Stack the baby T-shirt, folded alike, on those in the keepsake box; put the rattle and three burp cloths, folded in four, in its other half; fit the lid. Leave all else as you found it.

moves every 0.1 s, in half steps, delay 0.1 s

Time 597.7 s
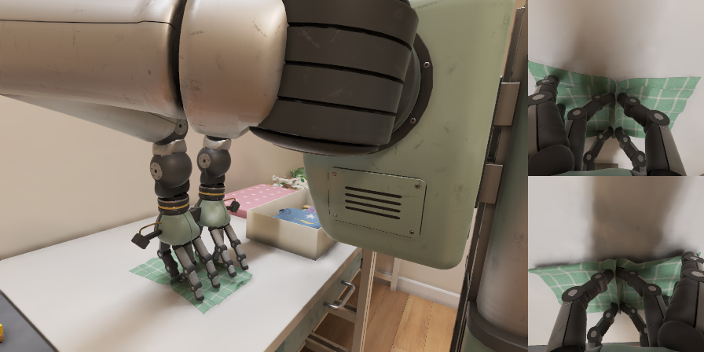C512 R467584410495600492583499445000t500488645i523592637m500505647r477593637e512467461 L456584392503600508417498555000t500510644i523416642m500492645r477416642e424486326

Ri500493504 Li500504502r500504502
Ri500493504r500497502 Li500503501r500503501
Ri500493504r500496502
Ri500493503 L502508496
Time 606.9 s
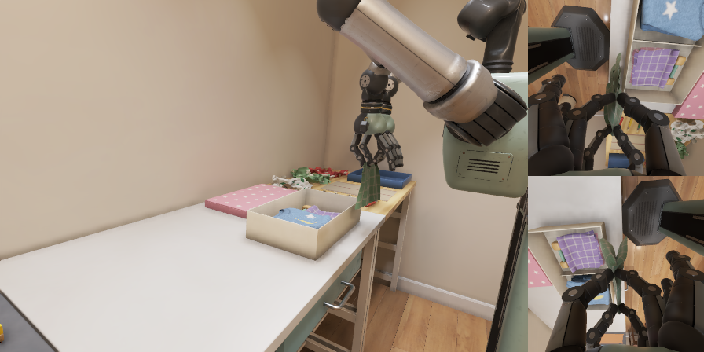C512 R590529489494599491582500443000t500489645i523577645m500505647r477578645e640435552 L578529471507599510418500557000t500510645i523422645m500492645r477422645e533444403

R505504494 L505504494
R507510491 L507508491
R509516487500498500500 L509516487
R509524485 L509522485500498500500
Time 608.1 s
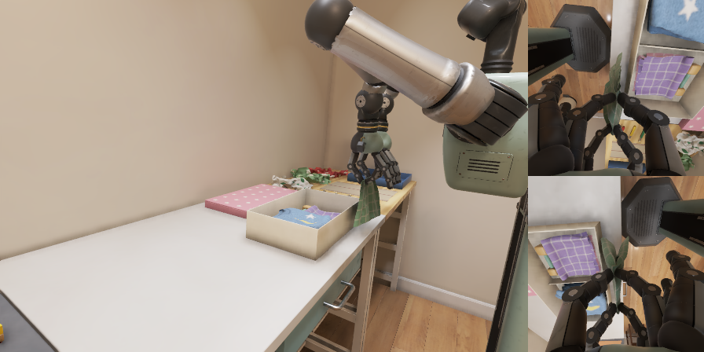C512 R588543488496599488583496444000t500489645i523577645m500505647r477578645e631442553 L576543470510599508417504556000t500510645i523422645m500492645r477422645e528453406

R459510528497500494500 L459510528497500494500e495510508
R461512526497498494500 L461510526497500494500e495512512
R464514523497498494500 L465512525497500494500
R468514521497500494500 L470516521497502494500
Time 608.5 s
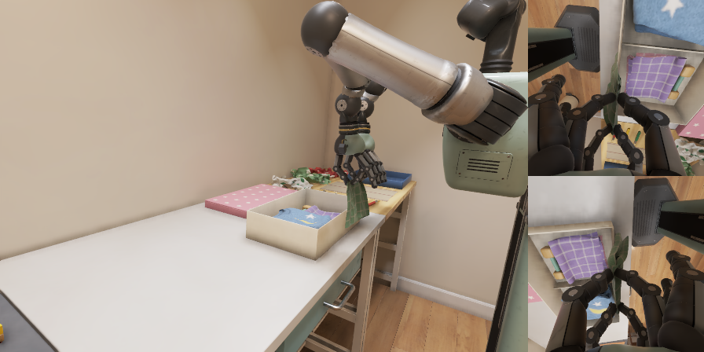C512 R579546494502599484583489445000t500489645i523577645m500505647r477578645e628446554 L567546477516599504418511556000t500510645i523422645m500492645r477422645e527456408

R468518521495500493500 L470518521497502494500
R470520521495500493500 L470520521495500493500
R470522521497500494500 L470520521495500493500
R470520521497500494500 L470522521497500494500
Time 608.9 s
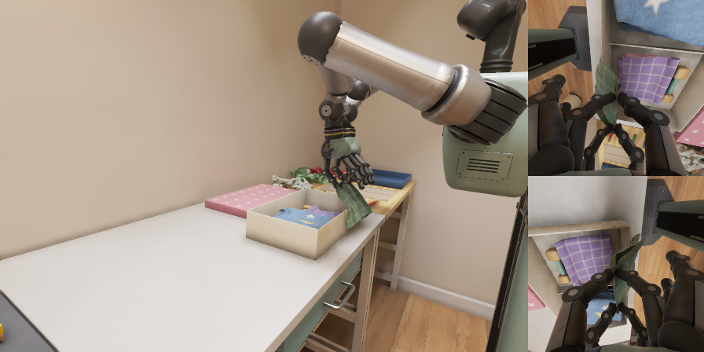C512 R571550500509598480582482446000t500489645i523577645m500505647r477578645e622451554 L559551482522598500419518556000t500510645i523422645m500492645r477422645e526460413

R470520519496500496500 L472522521497500494500
R470522517496500496500 L472522519
R472524519 L474522520498500498500
R474524518498500498500 L474522518498500498500
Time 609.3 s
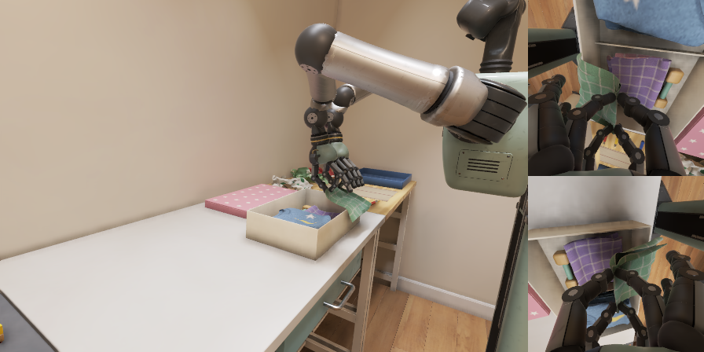C512 R565555504513597477581477447000t500489645i523577645m500505647r477578645e618454552 L553556486525597497420523556000t500510645i523422645m500492645r477422645e526463417

R476520516 L476522516498500498500
R481518514 L481518514
R485514511500500500500 L487514511500500500500
R491508505 L493508507
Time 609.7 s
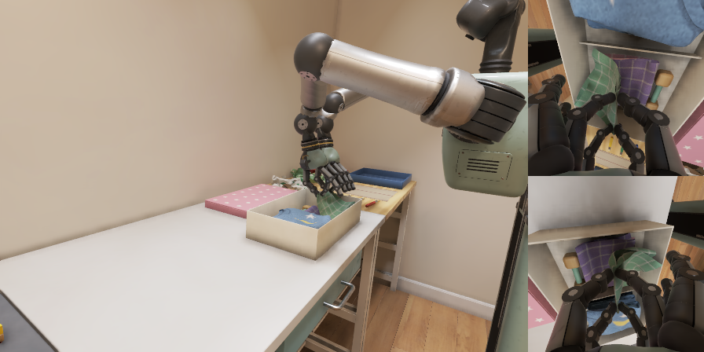C512 R559560508514596476581475447000t500489645i523577645m500505647r477578645e614459550 L547561490527596496421525555000t500510645i523422645m500492645r477422645e526466423

R498504502500500500500 L496502502500500500500
L500500498
R502498498500500500500
L502498500
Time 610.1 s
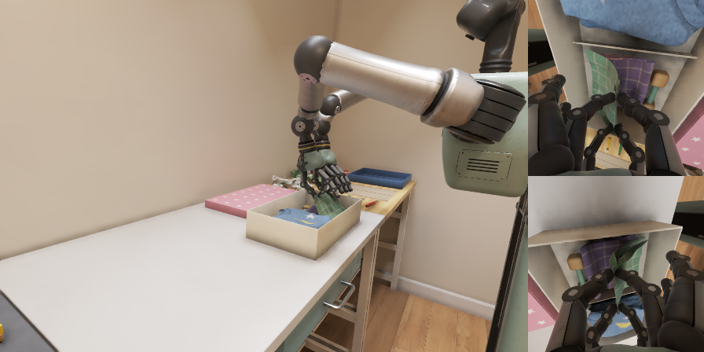C512 R558562508514596476581475447000t500489645i523577645m500505647r477578645e613459550 L546562491528596496421525555000t500510645i523422645m500492645r477422645e526467423

hold
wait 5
L502498498500500498500
hold
hold
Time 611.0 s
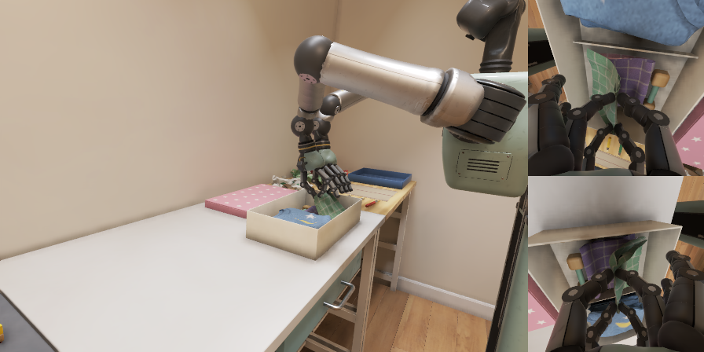C512 R558561508514596476581475447000t500489645i523577645m500505647r477578645e613459550 L546562491528596496421526555000t500510645i523422645m500492645r477422645e526467423

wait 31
L502500500
R500502500 L500502500
R498504502e493500491 L498504502
R496506504 L496506504
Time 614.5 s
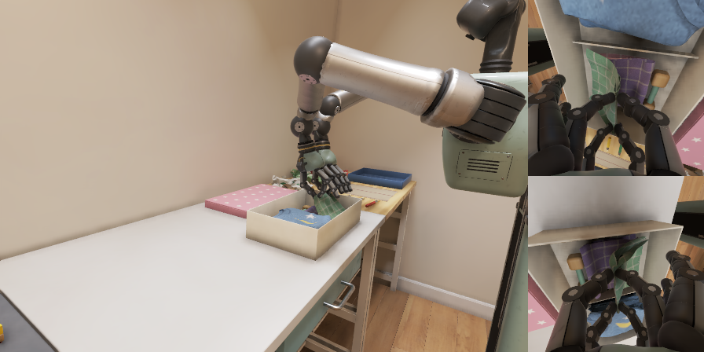C512 R557562509515596476581475447000t500489645i523577645m500505647r477578645e613459549 L545563491528596496421526555000t500510645i523422645m500492645r477422645e526467424

R496504504 L496506504e505496511
R498506504 L496506502500500502500e503498508
R496506504 L496506504
R496508504 L498508504
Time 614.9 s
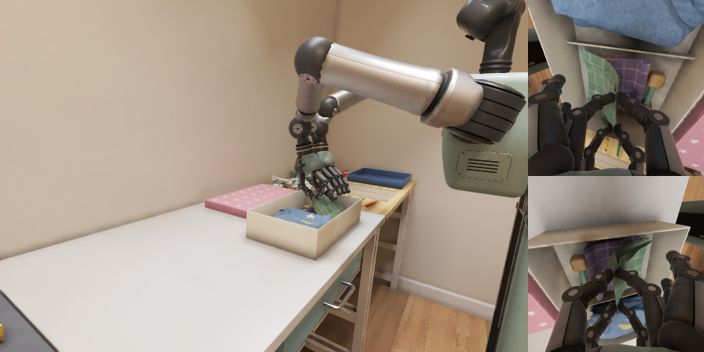C512 R556563510514596476581475447000t500489645i523577645m500505647r477578645e612459549 L544564492528596496421526555000t500510645i523422645m500492645r477422645e527467425

R496508502 L496506502502500500500
R496506502 L496506502
R496506502 L496508502
R498508504500500502500 L498508504
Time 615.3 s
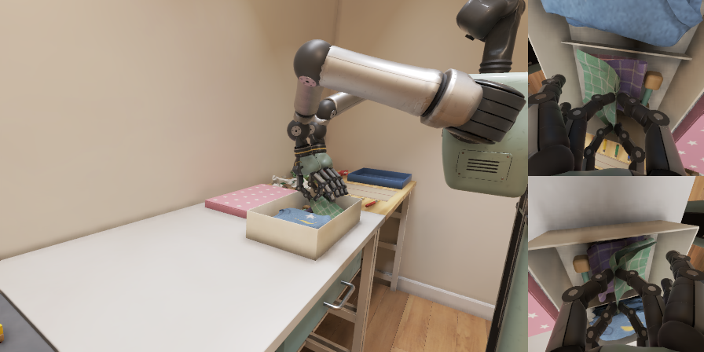C512 R555565510514596476581475447000t500489645i523577645m500505647r477578645e611461548 L543566493528596496421525555000t500510645i523422645m500492645r477422645e526468425

R498508504 L498508504
R498508504502500502500 L498508502500500502500
R498508502 L498508502502500502500
R498508502502500502500 L498508502502500502500
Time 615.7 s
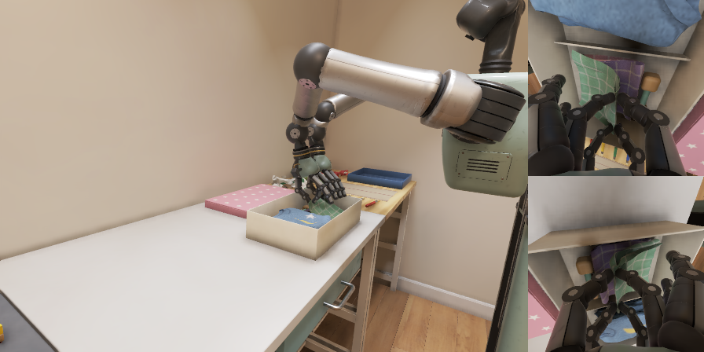C512 R554568511513596477581476447000t500489645i523577645m500505647r477578645e610462548 L542568494527596496421525556000t500510645i523422645m500492645r477422645e527470426

R496508502 L496508502502500502500
R498508502502500502500 L498508502502500502500
R498508502 L498508502502500502500
R498508502502500504500 L498508502502500504500
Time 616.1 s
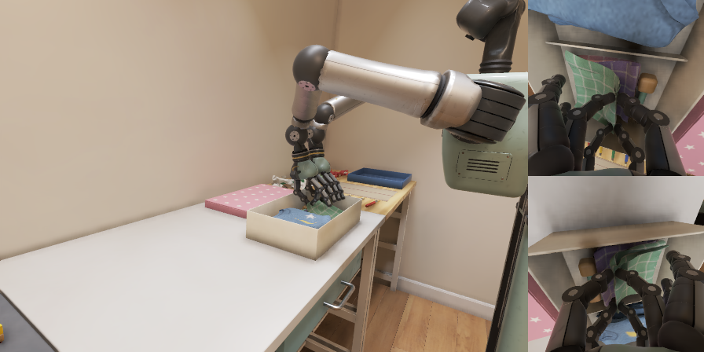C512 R553570512512597478582477447000t500489645i523577645m500505647r477578645e609463548 L541570494526597498420523556000t500510645i523422645m500492645r477422645e526471427

R498508502 L498508502
R500508502 L500508502502500502500
R498508502502500502500 L500508502
R498506500 L500506500502500502500
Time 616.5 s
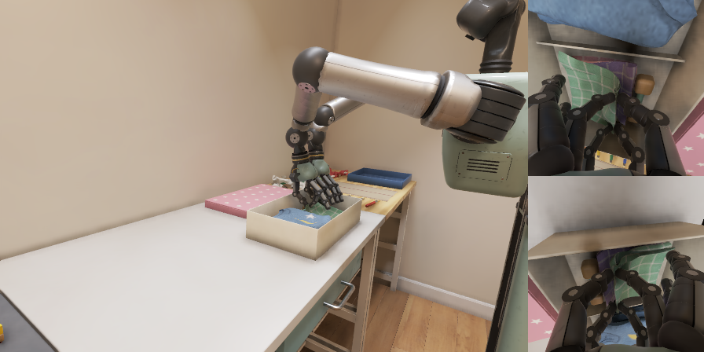C512 R552572512511597478582479447000t500489645i523577645m500505647r477578645e609464549 L540572495524597499420521556000t500510645i523422645m500492645r477422645e526472427

R500504500 L500504500
hold
hold
hold
R504498498500502502500
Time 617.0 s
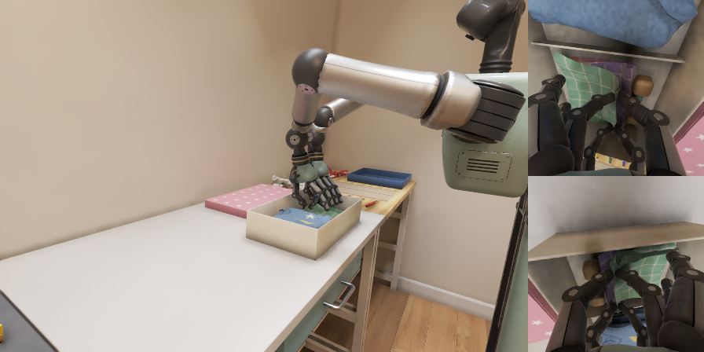C512 R551573513510597479582480447000t500489645i523577645m500505647r477578645e609465548 L540574495523597499420520556000t500510645i523422645m500492645r477422645e526472427

Rt500511494i500505498m500483490r500505498 L502498498t500489495i500496498m500515492r500495498
Rt500502498i500515492m500497497r500513493 L502498496500498502500t500499498i500487493m500503498r500487493
R502496498502500500500t500493500i500522487m500510500r500521487 Lt500508500i500481489m500492501r500479487
Rt500491500i500517489m500513500r500519487 Lt500510500m500489501
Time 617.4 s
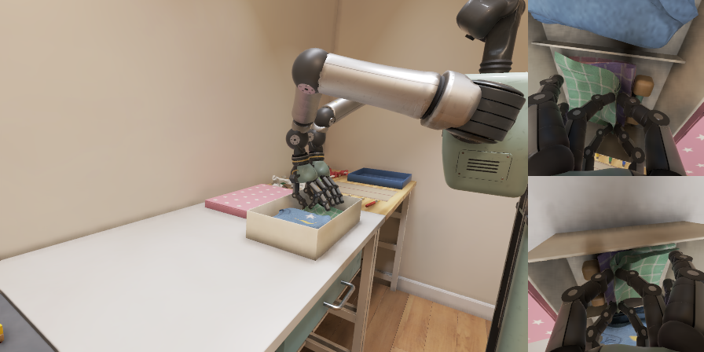C512 R552573513509597479582481446000t500489645i523583642m500506646r477583643e609465549 L540574495523597499419519556000t500510644i523417643m500492645r477417643e526472427

R502498498t500491501i500511491m500513501 Lt500510501i500488491m500489502r500488491
Rt500495500m500506500r500506495 Lt500505501i500492494m500495501r500494495
Rt500498500m500502500 Lr500496497
hold
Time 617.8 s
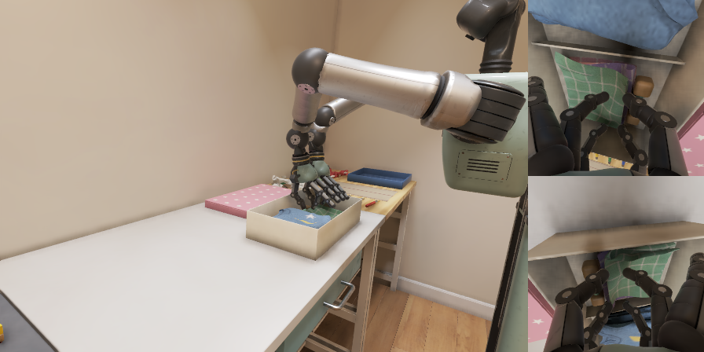C512 R552573512509597480582481446020t500480645i523601630m500518646r477601630e609465549 L540573495523597499419519555020t500519645i523399631m500482647r477399631e526472426

hold
hold
R502492498 L502492498i500498498
R502486498 L502484498
R504476498 L504474498
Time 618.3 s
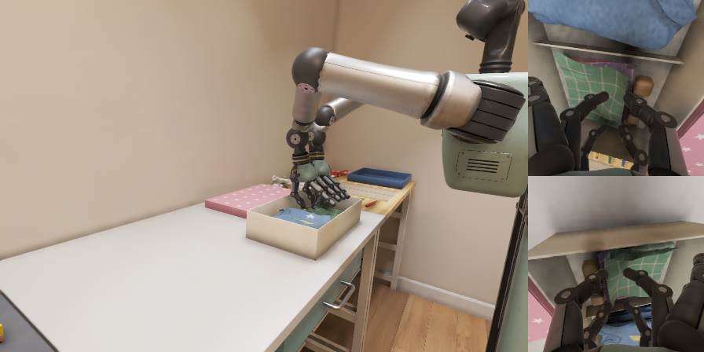C512 R551572512509597480582481446020t500480645i523602629m500518646r477603629e609465549 L540573495522597499419519555021t500520645i523399631m500482647r477397629e526472426

R506470499 L506468499
R506462497500500502500 L506460497500502500500
R508456497 L507456495
R510454497 L509456493500500502500
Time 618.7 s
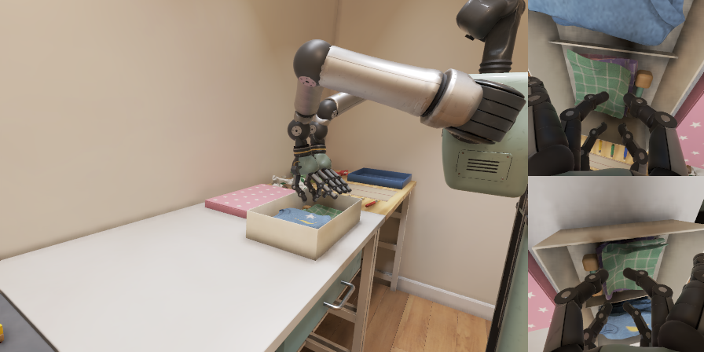C512 R552565512508598479582482446020t500480645i523602629m500518646r477603629e612461549 L540565494522597499419519556021t500520645i523399631m500482647r477397629e526468425

R512456497 L509456491502500502500
R512462497 L507460489e505474486
R512468497502500502500 L505466488
R510476497e510482497 L507476489
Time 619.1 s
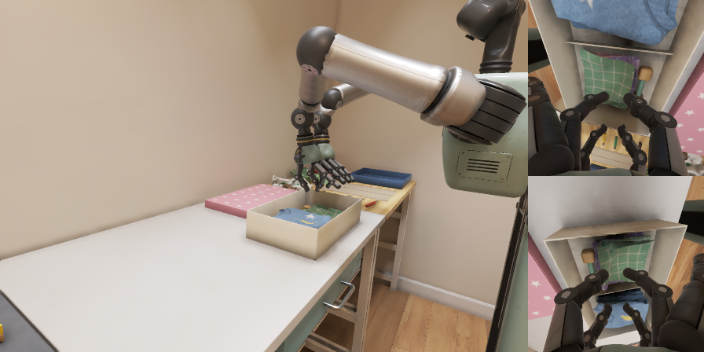C512 R555556511508598480582482446020t500480645i523602629m500518646r477603629e615455550 L542556493521598500419517556021t500520645i523399631m500482647r477397629e527463421

R508482499 L505482492
L502492496500500502500
R502496500
L502498500500500500500
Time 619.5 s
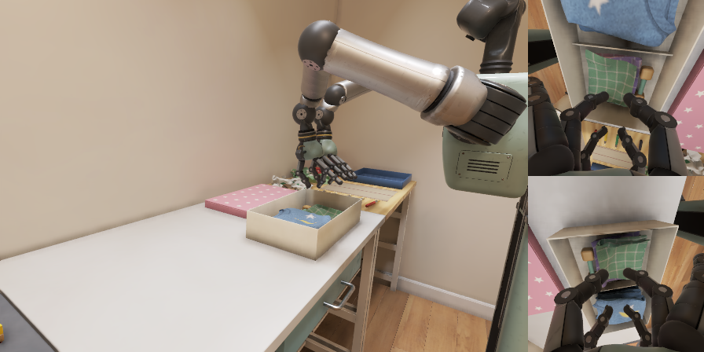C512 R556553511507598480582483446020t500480645i523602629m500518646r477603629e618452550 L542553491521598500419517556021t500520645i523399631m500482647r477397629e528460419

R502498498
L502498498
hold
hold
L502500498
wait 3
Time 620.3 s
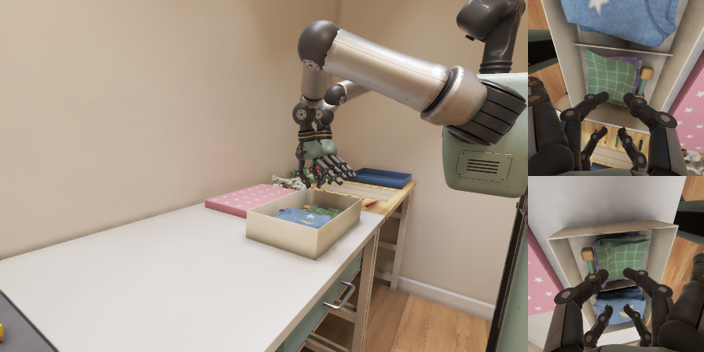C512 R556553511507598480582483446020t500480645i523602629m500518646r477603629e618452550 L542554491521598500419517556021t500520645i523399631m500482647r477397629e527460419

Lt500502501i500499499m500497501r500502501
Lt500516505i500506505m500484504r500508507
Lt500533505i500512509m500467504r500517512
Lt500548500i500518512m500455500r500523514
Lt500543495i500520510m500464496r500519510
Lt500528494m500475495r500513506
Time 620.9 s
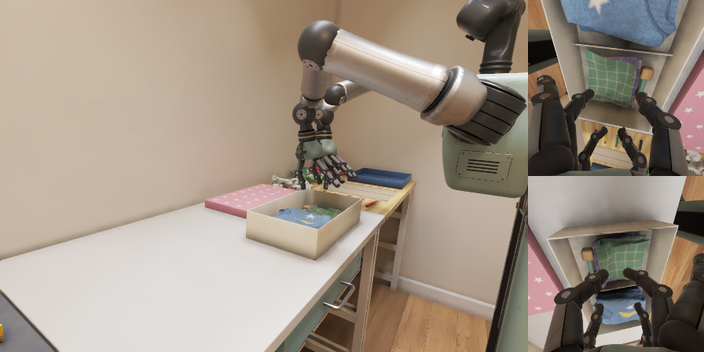C512 R556553511507598480582483446020t500480645i523602629m500518646r477603629e618452550 L542554491521598500419517556079t500548651i523413641m500451652r477413641e527460419

Lt500515495
hold
Lt500503499
Rt500498501i500499501m500503501r500499501 Lt500501500
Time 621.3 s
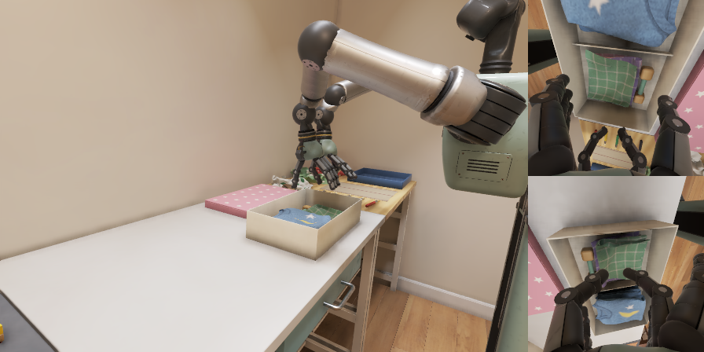C512 R556553511507598480582483446020t500480645i523602629m500518646r477603629e618452550 L542554491521598500419517556126t500575645i523426647m500427647r477426646e527460419

Rt500484505i500492506m500516504r500492506
Rt500465505i500482513m500536505r500483512
Rt500456501i500476515m500542501r500479514
Rt500460497i500479512m500539496r500479512
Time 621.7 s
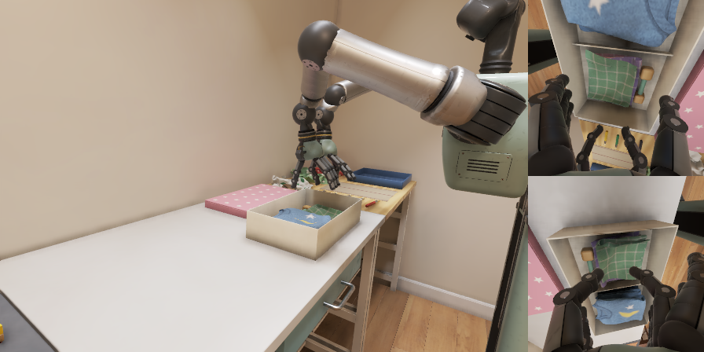C512 R556553511507598480582483446050t500466649i523595635m500535651r477595635e618452550 L542554491521598500419517556126t500576645i523426646m500426647r477426647e527460419

Rm500524495r500486507
Rt500484496
Rt500492497
hold
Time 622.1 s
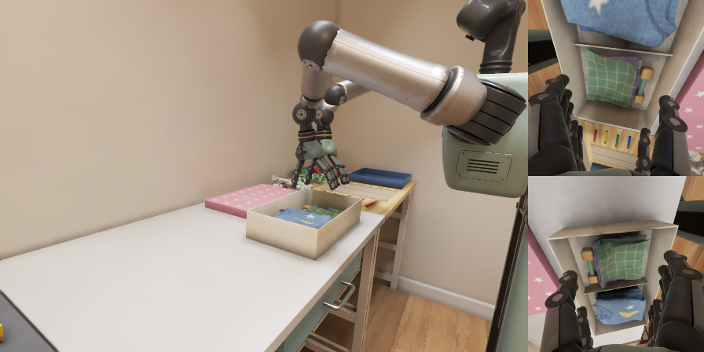C512 R556553511507598480582483446126t500428647i523575646m500572647r477575647e618452550 L542554491521598500419517556126t500576645i523426646m500426647r477426647e527460419

B503502500
B513508500
B526516501
B535522502
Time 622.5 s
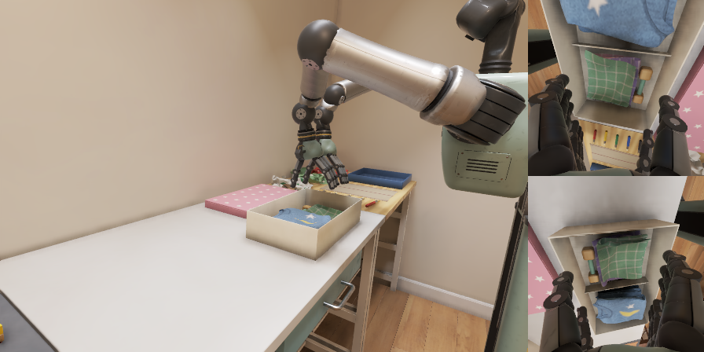C512 R554552511507598480582484446126t500425645i523574647m500573647r477574647e615452550 L541553491520598500419517556126t500576645i523426646m500426647r477426647e525460419

B539524502
L498500496 B536522502
B528517501
B514509500
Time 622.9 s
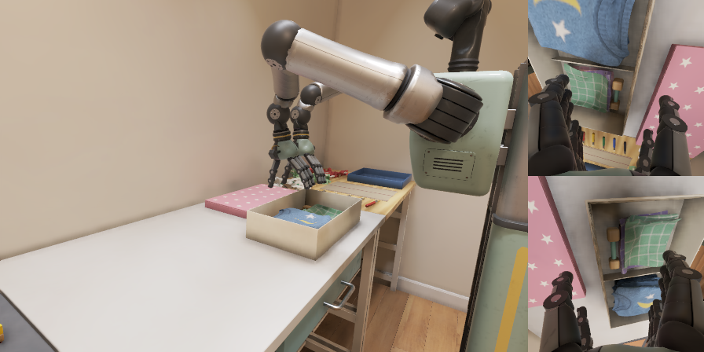C512 R531554512508598480582482446126t500424645i523574647m500573647r477574647e592452551 L517554492522598500419518556126t500576645i523426646m500426647r477426647e503460419

hold
hold
hold
hold
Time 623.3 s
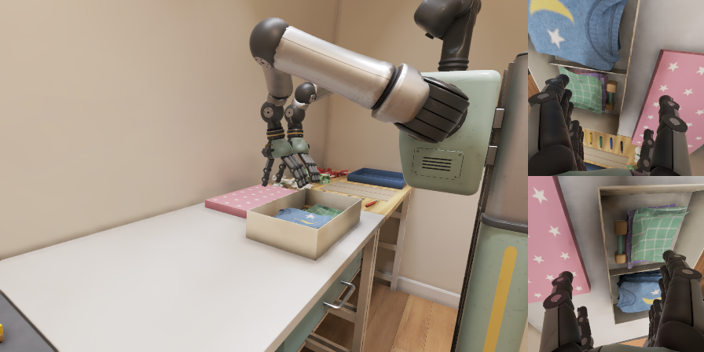C512 R530552511507598480583483446126t500424645i523574647m500573647r477574647e592452551 L517553491521598500419517556126t500576645i523426646m500426647r477426647e502460419

hold
hold
hold
hold
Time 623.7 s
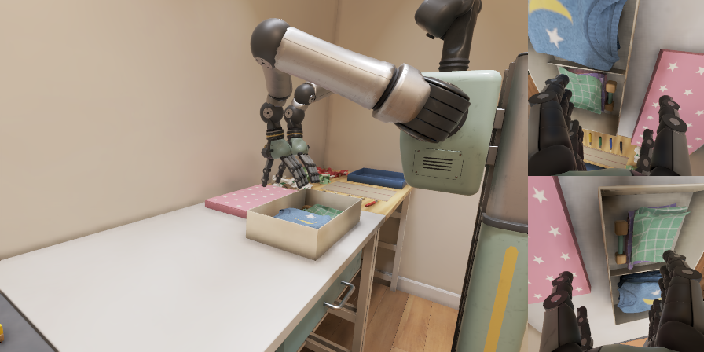C512 R529553512508598480582483446126t500424645i523574647m500573647r477574647e591452551 L516554492521598500419518556126t500576645i523426646m500426647r477426647e502460419

hold
Li500501500
R499500506500496500500t500504500i500496500m500497500r500496500 L496500502500504502500t500496500i500504500m500503500r500504500
R500498516502492502500t500507500i500493500m500493500r500492500 L492500503502508502500t500492500i500507500m500507500r500507500
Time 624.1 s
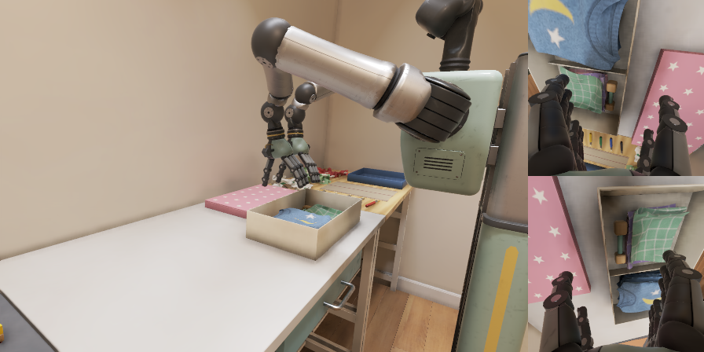C512 R530553512507598480583483446126t500424645i523574647m500573647r477574647e591452551 L516553492521598500419517556126t500576645i523426646m500426647r477426647e502460419

R500498526504488504500t500510500i500491500m500491500r500490500 L487498507504512504500t500490500i500509500m500510500r500510500
R499498534505484507500t500510499i500490499m500490499r500490499 L483498510503518506500t500490499i500510500m500510500r500510500
R498498544505478507500t500509499i500495499m500492499r500496499 L479498514503522508500t500492499i500505500m500504500r500504500
R497498550505474507500i500497500m500497500r500496500 L475498514505524509500t500494499i500504499m500503499r500504499
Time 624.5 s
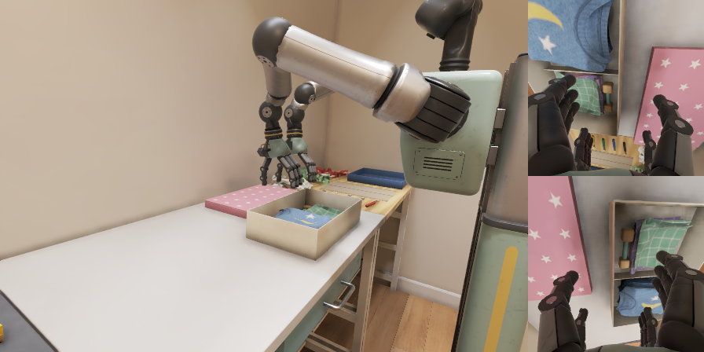C512 R529553517506598483587487453111t500435646i523563647m500563647r477563647e592451551 L513554493518598500424514563111t500565646i523437647m500437647r477437647e503459421

R497498550507474507500t500499500i500497500m500498500r500497500 L473498513505526509500t500501500i500503500m500503500r500503500
R497498548507474509500t500499500 L473498513505526509500t500500499
R495498548507474509500i500499500m500499500r500499500e507508513 L473498513505526511500t500499500m500499500r500501500
R497498548507474507500t500506501i500497501m500496501r500496501e506518519 L475498514505526511500t500495501i500504500m500503500r500504500
